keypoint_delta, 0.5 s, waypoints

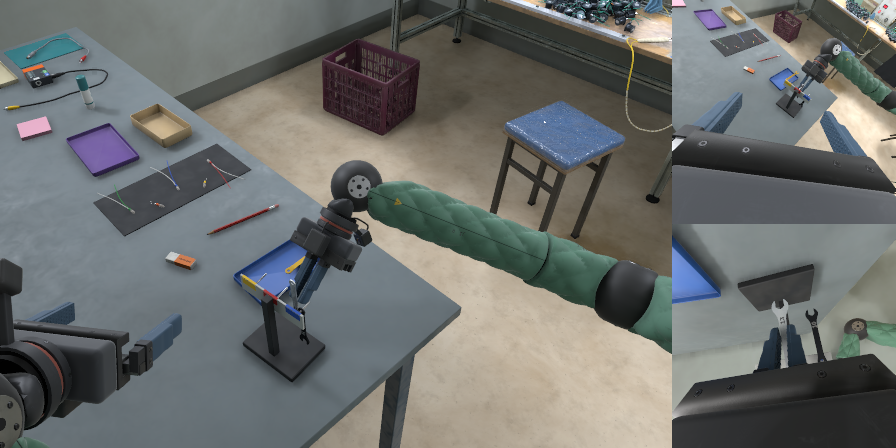R -65 750 617, -46 68 -57, 78 1 -63, 10. L -228 469 352, 16 53 83, 99 -4 -16, 110. Camera 851, 0 69 73, 100 0 0

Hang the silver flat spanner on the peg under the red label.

R495501495503500497496500502 L500500500500500500500500500
